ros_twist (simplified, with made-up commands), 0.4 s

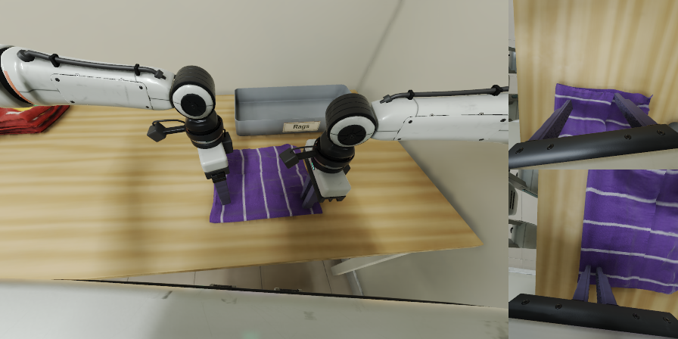R 366 -126 14, 0 0 -100, 99 13 0, 14. L 397 109 35, 1 0 -100, 92 38 1, 103. Base. Head 3 53. Camera 144 4 435, 60 3 -80, 5 -100 0

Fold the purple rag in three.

right_twist: {linear: {x: 0.000, y: 0.000, z: 0.000}, angular: {x: 0.00, y: 0.00, z: 0.00}}
right_gripper: {position: 0.014}
left_twist: {linear: {x: -0.001, y: 0.001, z: 0.038}, angular: {x: 0.00, y: 0.00, z: 0.00}}
left_gripper: {position: 0.103}
cmd_vel: {linear: {x: 0.000, y: 0.000}, angular: {z: 0.000}}
head: {pan: 0.00, tilt: 0.00}
